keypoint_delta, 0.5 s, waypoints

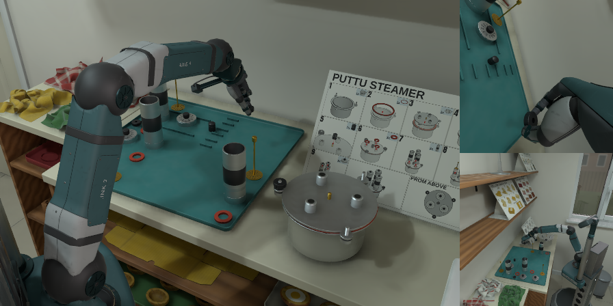R 38 624 1158, 39 92 -2, 8 -1 100, 12, tips 15 28 124, 15 65 125, 7 45 63. Base. Camera 781, -1 56 83, 100 2 0

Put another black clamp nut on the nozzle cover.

R579478329489500484498500457t501510498i502491497m500500500
